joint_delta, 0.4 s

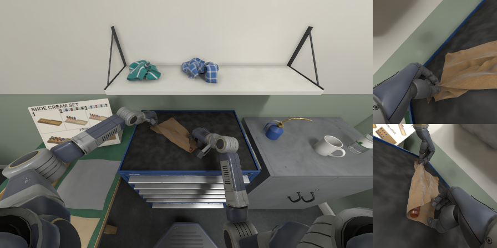R joints -32 14 26 100 21 -64 -32, 528 -45 982, 25 18 -95, 78 55 31, 27, tips 14 26 124, 21 68 125, 4 68 126, -13 69 122, -28 71 109. L joints 45 70 -90 74 58 -41 18, 649 202 991, 13 -4 -99, -94 31 -14, 0, tips 17 -44 125, 22 -58 126, 4 -50 127, -12 -47 122, -28 -49 109. Torso joints 687. Base. Head 0 46. Camera 115 1 1549, 70 0 -72, 0 -100 0

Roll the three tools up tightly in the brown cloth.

R508506502490508496485501t500500500i500500500m500500500r500500500l500500500 L503499500505497498503500t499489496i499508497m501506497r500500500l500500500 B500500500
